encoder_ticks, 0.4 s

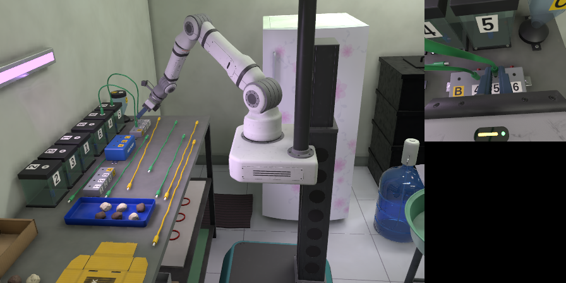R joints 37 51 94 96 27 -127, 682 -346 876, 72 2 -70, 3 -100 1, 11. Torso joints 518. Base. Camera 7 1367 1518, 17 -90 -41, -99 -16 -5
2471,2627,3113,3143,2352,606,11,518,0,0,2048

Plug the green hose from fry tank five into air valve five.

2470,2636,3112,3160,2353,589,0,518,0,0,2048
